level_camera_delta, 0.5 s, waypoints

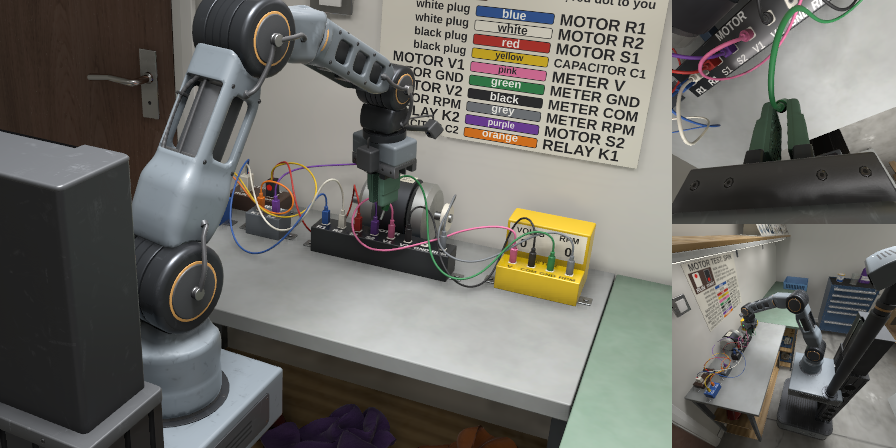R 97 529 1301, 4 100 6, 69 1 -72, 10. Base. Camera 1492, 1 41 91, 100 -3 0

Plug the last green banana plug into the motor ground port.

R566534522542460468490 B500500500
